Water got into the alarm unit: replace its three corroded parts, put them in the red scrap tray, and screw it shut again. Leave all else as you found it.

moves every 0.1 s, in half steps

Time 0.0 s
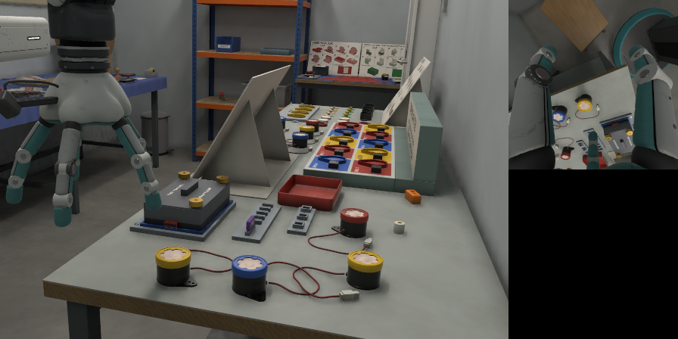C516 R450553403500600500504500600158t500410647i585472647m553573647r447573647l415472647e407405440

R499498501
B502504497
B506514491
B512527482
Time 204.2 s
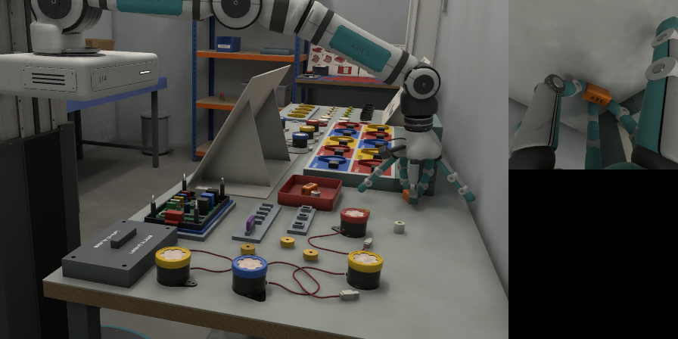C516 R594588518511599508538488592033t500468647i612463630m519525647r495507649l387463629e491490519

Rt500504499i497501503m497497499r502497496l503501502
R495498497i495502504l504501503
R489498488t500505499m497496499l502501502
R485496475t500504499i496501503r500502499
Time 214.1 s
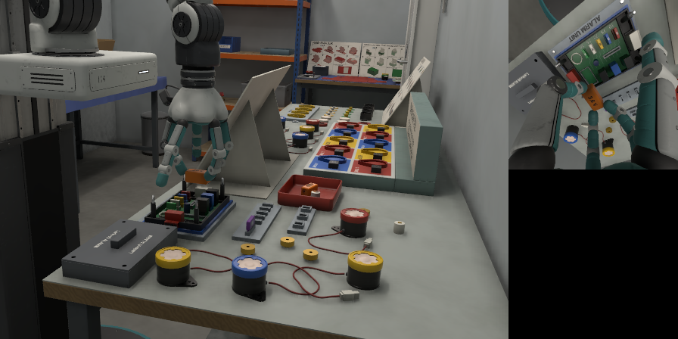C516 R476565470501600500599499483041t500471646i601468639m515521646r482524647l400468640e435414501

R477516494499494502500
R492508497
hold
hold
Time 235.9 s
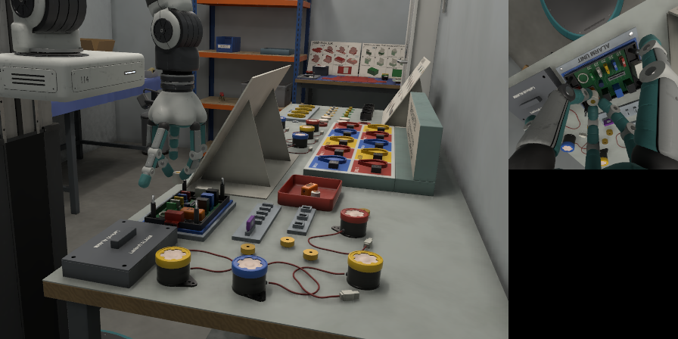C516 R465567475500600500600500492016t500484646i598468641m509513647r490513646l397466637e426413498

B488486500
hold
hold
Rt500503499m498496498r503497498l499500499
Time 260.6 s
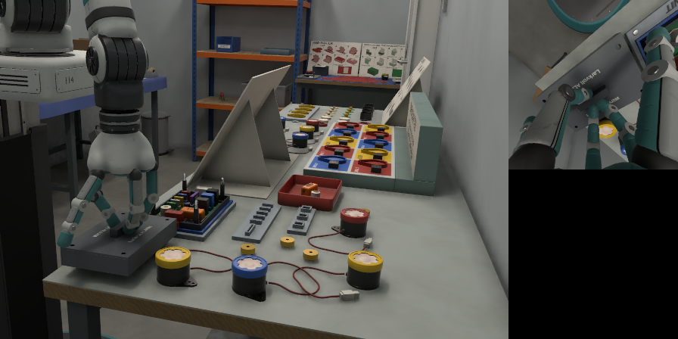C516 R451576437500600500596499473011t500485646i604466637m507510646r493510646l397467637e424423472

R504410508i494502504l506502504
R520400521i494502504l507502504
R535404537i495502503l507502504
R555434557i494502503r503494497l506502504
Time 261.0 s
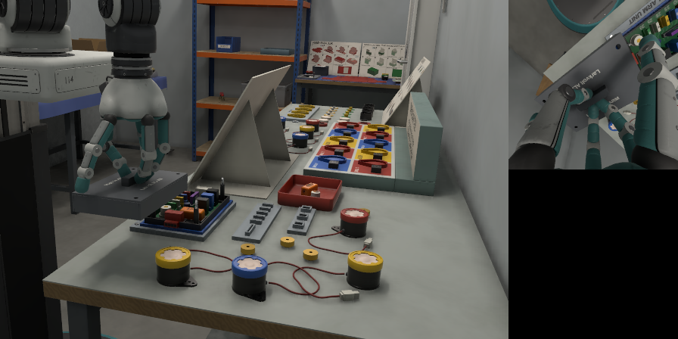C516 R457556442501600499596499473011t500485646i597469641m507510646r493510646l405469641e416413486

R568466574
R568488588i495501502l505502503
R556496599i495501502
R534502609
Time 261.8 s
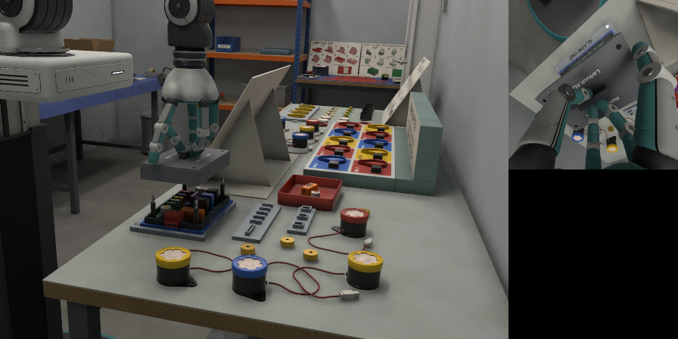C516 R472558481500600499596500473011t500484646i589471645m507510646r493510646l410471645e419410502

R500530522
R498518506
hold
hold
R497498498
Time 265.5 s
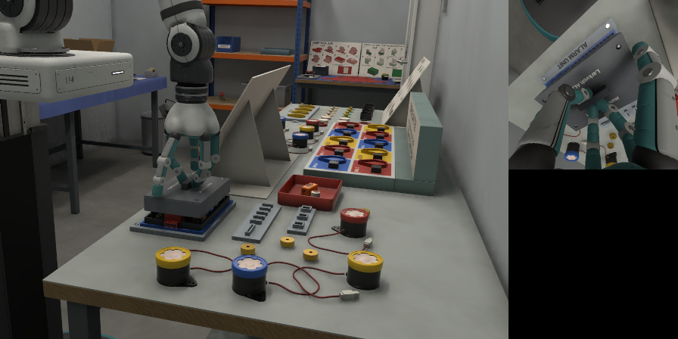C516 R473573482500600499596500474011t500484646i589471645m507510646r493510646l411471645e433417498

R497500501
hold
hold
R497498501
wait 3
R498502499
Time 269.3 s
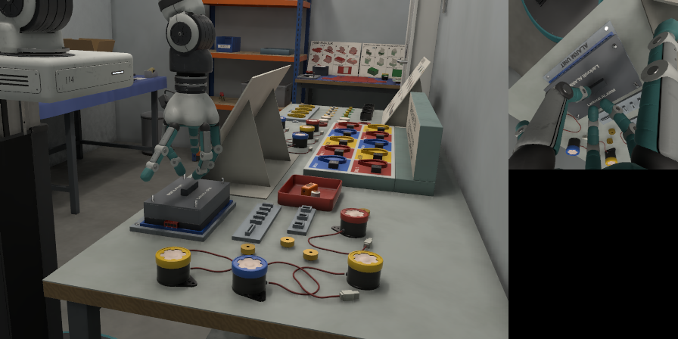C516 R473568482500600499596500474023t500480647i611464631m511516647r489516646l387463629e429415499

hold
hold
Rt500490504i498501502m506508504r494508504l504502504
Rt500467507i490503508m519527507r481527507l512504510
Rt500448504i481506513m532545504r468545504l521507515
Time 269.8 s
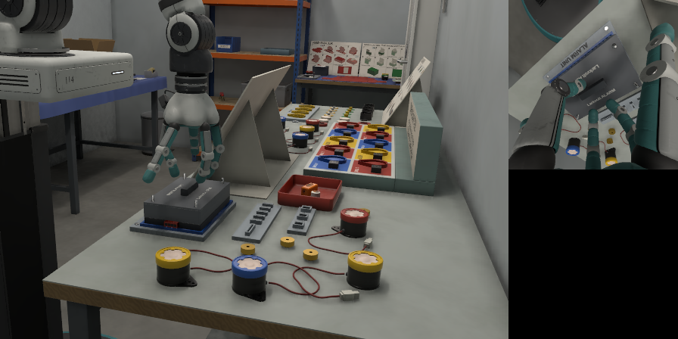C516 R472568482500600499596500474064t500458653i605466636m523532653r477532653l394466635e429415499

Rt500447497i478507513m534547496r466547496l523507514
Rt500461493m524533493r476533493
Rt500479494i491503504
Rl503501501
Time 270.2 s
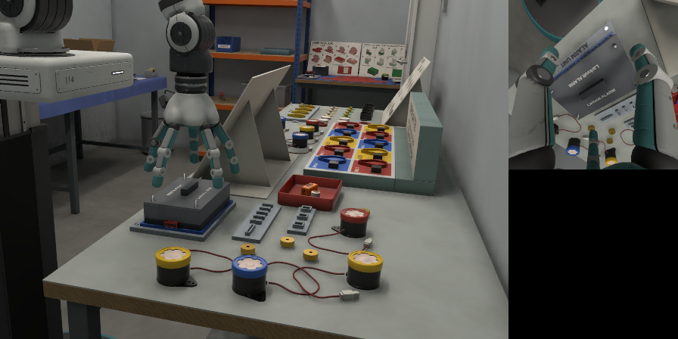C516 R472568482500600499596500474158t500410647i586472646m552572648r448572647l413472647e429415499

hold
Rt500506500i498501500m500499499r500499499l502501500
R499496497500498500500t500511500i495502500m497496499r503496499l505502500
R502494494t500512500i492503500m495493500r505494500l508503500
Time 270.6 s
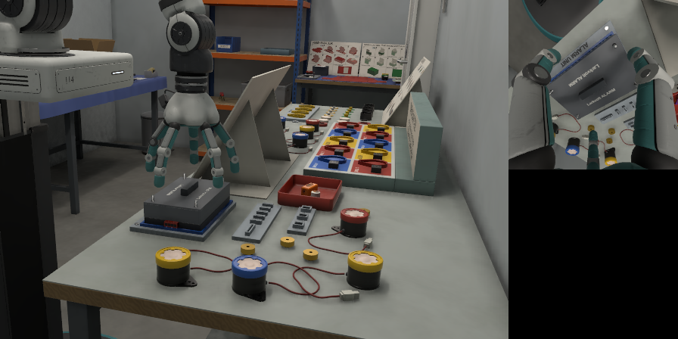C516 R473568482500600499597500474153t500418647i582474647m550569647r450569647l418473647e429415499

R503492492500496500500t500509500i491503500m495492500r505493500l509503500
R505494489500494500500t500507500i491503500m494492500r506492500l510503500
R506494487500492500500t500505500i490503500m494492500r506491500l510503500
R509494484500490500500t500504500i490503500m494492500r506491500l510503500
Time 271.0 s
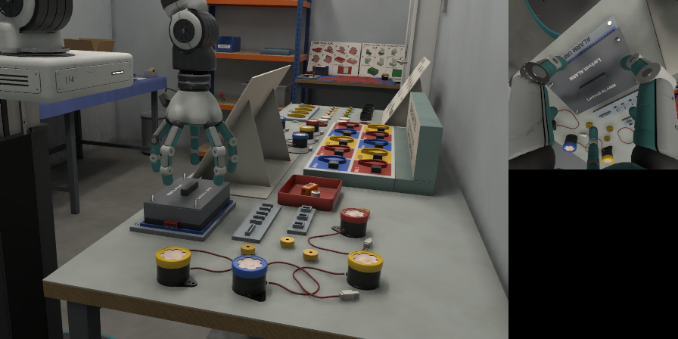C516 R474567479500600499598500479130t500427647i569478647m543559647r457559647l431477647e429415499

R511494484500488500500t500504500i490503500m494491500r506491500l510503500
R512496482500488500500t500506500i490503500m494491500r506491500l510503500
R513498477500486500500t500507500i490503500m494491500r507491500l510503500
R514496476500482500500t500508500i490503500m493491500r507491500l510504500
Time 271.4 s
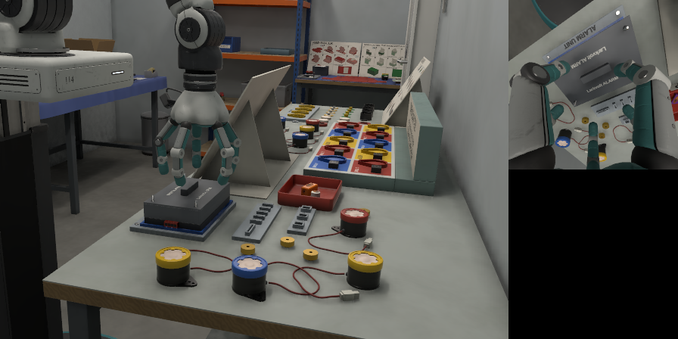C516 R477566476500600500599500487111t500433647i559481647m536550647r464550647l441481647e430416497

R515496474500478500500t500508500i489504500m493491500r507491500l511504500
R518496474500476500500t500508500i489504500m493491500r507491500l511504500
R518498471500474500500t500508500i489504500m493491500r507490500l511503500
R519498469500472500500t500508500i489503500m493491500r507490500l511503500
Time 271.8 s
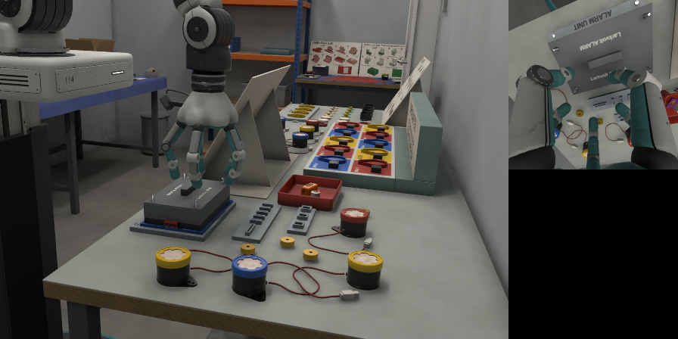C516 R482566469500600500600500507082t500445647i545486647m527538647r473537647l456485647e432418494

R520498470500470500500t500509500i489503500m493491500r507490500l511504500
R520498470498470499500t500510500i489504500m493490500r507491500l511504500
R519496469498468499500t500511500i489504500m493490500r507491500l511504500
R518498471500468500500t500511499i489504499m493490499l511504499
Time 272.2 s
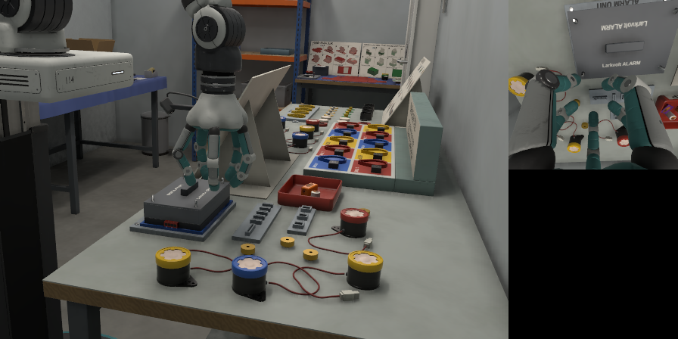C516 R486566463500600499595500530055t500457647i531490647m519526647r481526647l469490647e434420492

R519500472500468500500t500511499i494502499m496495499r503495499l506502499
R520500470500470500500t500511500i495501500m498496500r503496500l505501500
R520500470500470500500t500511500i497501500r502497500
R519500472500470500500t500501499i495501498m497496498r503496498l505501498
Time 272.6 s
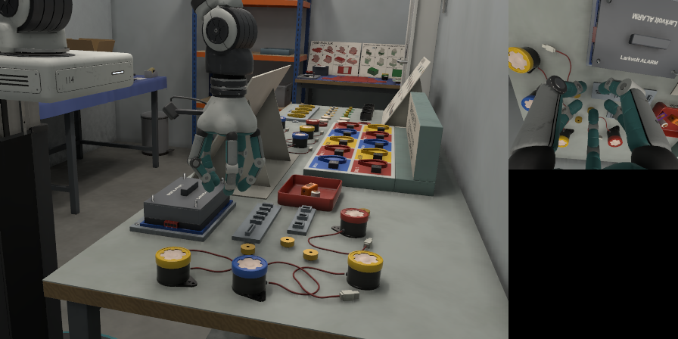C516 R491566457500600500586500551039t500471647i525492647m516521647r485522647l475492647e437422488

R519502472498468499500t500504498i491503496m494492496r506492496l509503496
R518504471498470499500t500503500i500500501m500501500r499500500l500501500
R518504471500472500500t500502500i500500501m499500500r500499500l500501500
R519506472500474500500t500504499i496501499m498497499r502497499l504501499
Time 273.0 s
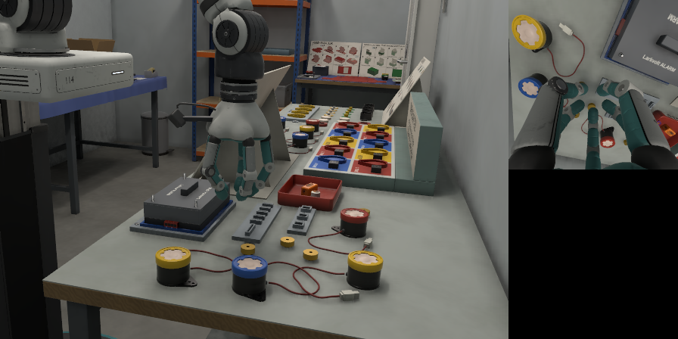C516 R495567451500600500573501569033t500473646i522493646m513519645r486518645l478493645e439426485

R518508474501476498500t500500501i503499500m502502501r498502501l497499501
R516510477500478500500t500499501i501500500m501501501r499501501l499499501
R514510480498482499500t500500501i505499502m503504502r497504502l495498502
R509514484498484499500
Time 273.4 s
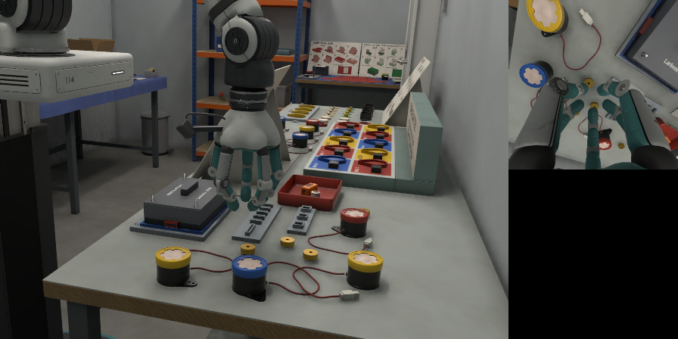C516 R499570446500600500561500579034t500474646i523493646m514520646r485520646l477492646e442429482

R507514486500486500500
R505514489500490500500
R506512492500492500500
R501512496500492500500
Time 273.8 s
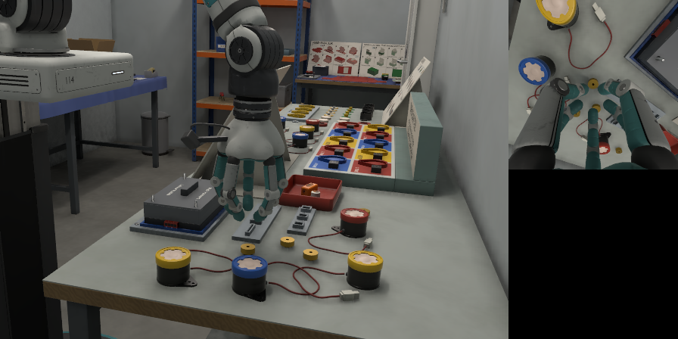C516 R500573444499600500555500584035t500474646i525492647m515521647r485521647l475492647e445433480

R499512497
R501508498499496497500
R500506500
R497504501500498500500
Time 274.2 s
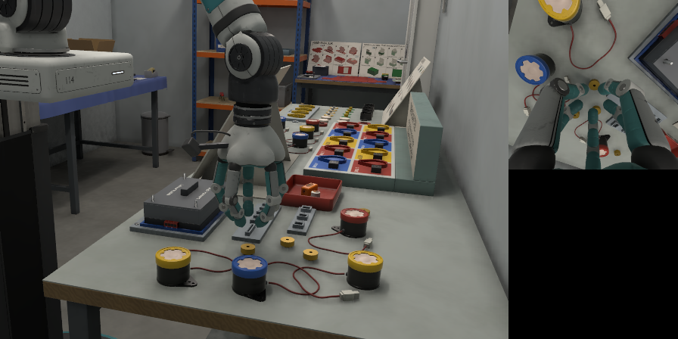C516 R501575444500600500553500585035t500474646i525492647m515521647r485521647l475492647e445434479

R497502501
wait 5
R499498502
hold
hold
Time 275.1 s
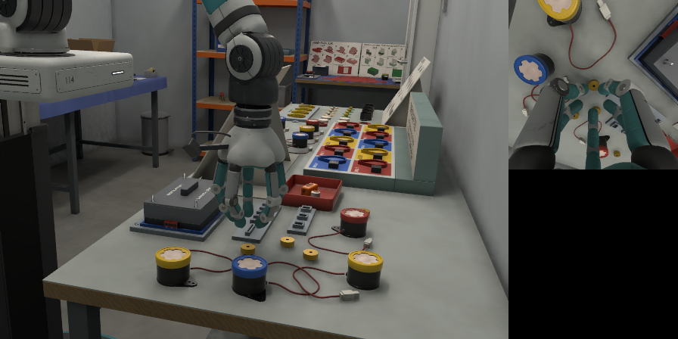C516 R501575444500600500552500585035t500474646i525492647m515521647r485521647l475492647e446434479

hold
R497516501
R497536501
R497550501
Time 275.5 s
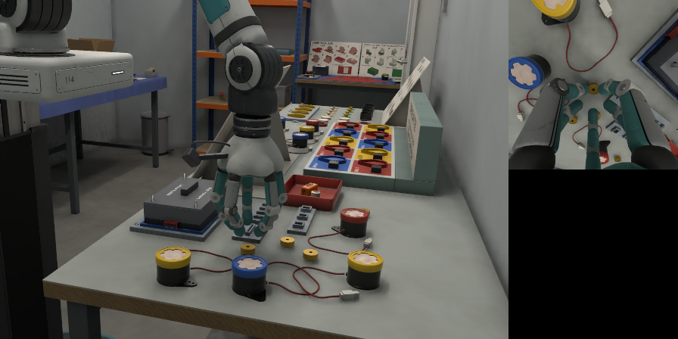C516 R501581444500600500552500585035t500474646i525492647m515521647r485521647l475492647e447437478

R499552502
R497544501
R497530501
R497514501
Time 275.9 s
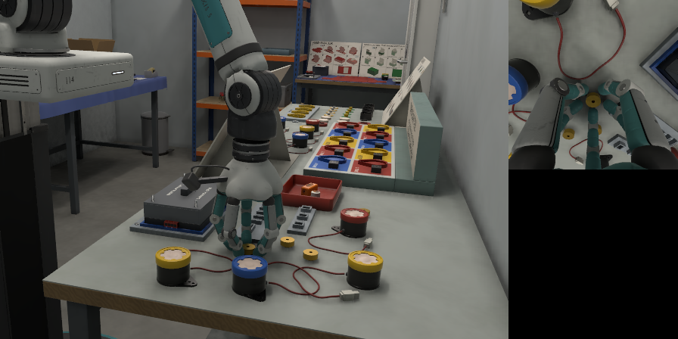C516 R500589444500600500552500585035t500474646i525492647m515521647r485521647l475492647e451442476

hold
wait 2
Rt500503500i496501500m498497500r502497500l503501500
Rt500505500i495501500m497496500r503496500l505502500
Ri494502500m497496500r504496500l505502500
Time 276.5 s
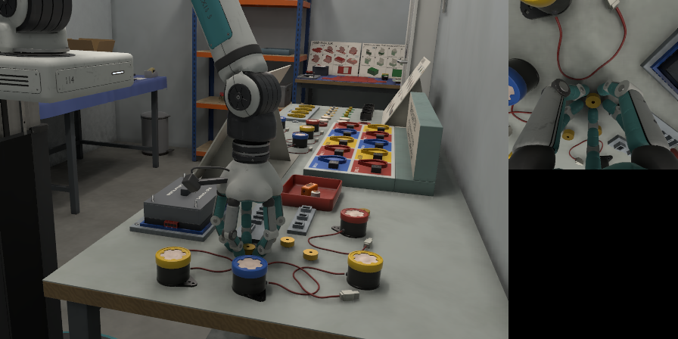C516 R501589444500600500552500585031t500477646i522493647m514519647r486519647l477493647e451443476

Rt500505501i494502500m497496500r504496500l505502500
Rt500504501m497496500r503496500l505502500
Rt500503499i495502498m497496498r503495498l505502498
Rt500506496i490503494m494492494r506492494l510503494
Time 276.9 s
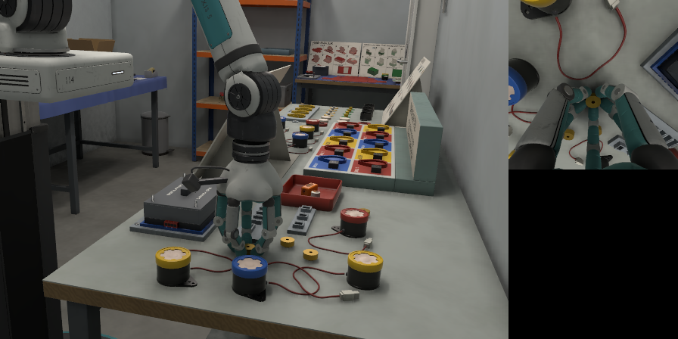C516 R501589444500600500552500585022t500481647i518494647m511515647r489516647l482494647e451443476

Rt500508494i487504492m492489492r508489492l513504492
Rt500508495i487504492
Rt500508495i486505492m492489493r508489493l513505493
Rr508488493
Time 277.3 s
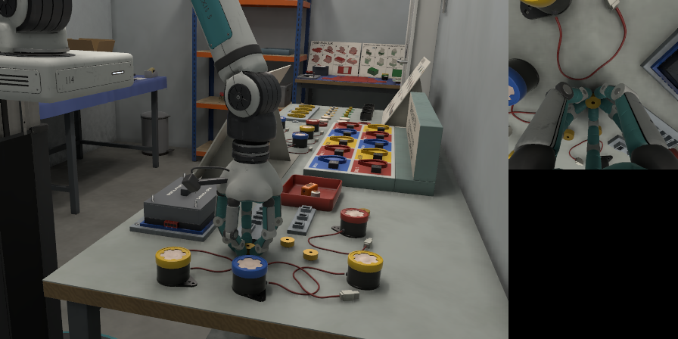C516 R501589444500600500552500585019t500482645i516494646m510514646r490515646l483494646e451443476

Rt500508496
hold
R497488501r508488492
R499470502
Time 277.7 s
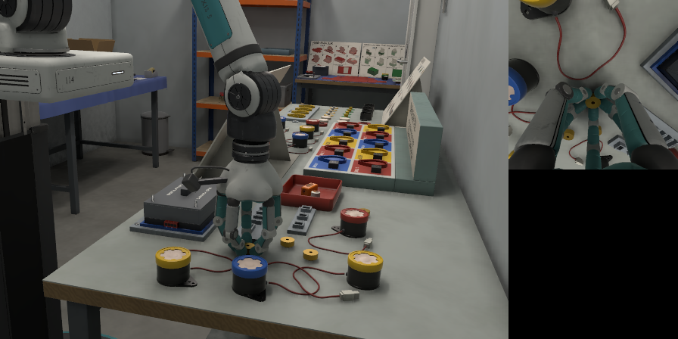C516 R500589444500600500552500585019t500482645i516494646m510514646r490515646l483494646e451442476

R490444508500484500500
R471420521500454500500
R449412535500426500500
R435418548500406500500
